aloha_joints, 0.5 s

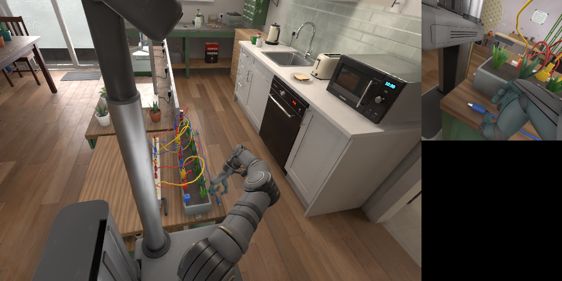R joints -34 80 53 61 -24 90 -93, 206 369 823, -2 -41 -91, -100 5 0, 12, tips 14 22 91, 14 57 92, 5 36 62. Torso joints 562. Base. Camera -1 -165 1595, 21 75 -63, 97 -23 6
[-0.593, 1.393, 0.920, 1.068, -0.427, 1.570, -1.621, 0.15, 0.014, 0.022, 0.091, 0.014, 0.057, 0.092, 0.005, 0.036, 0.062, 0.562, 0.000, 0.000, 0.000]

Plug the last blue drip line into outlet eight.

[-0.583, 1.422, 0.899, 1.100, -0.452, 1.530, -1.651, 0.15, 0.014, 0.021, 0.091, 0.014, 0.057, 0.091, 0.005, 0.036, 0.063, 0.562, 0.000, 0.000, 0.000]
